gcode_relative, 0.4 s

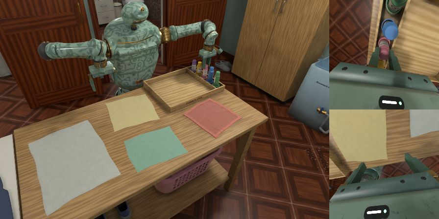R 436 -324 180, -1 0 -100, 0 -100 0, 110. L 479 354 122, 1 1 -100, 1 -100 -1, 25. Base. Camera 1393 -556 795, -65 41 -64, 53 85 0

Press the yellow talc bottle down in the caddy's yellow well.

T2 G91 G1 X0.2 Y-0.3 Z-0.8 A0.0 B0.0 C0.0 S45.5
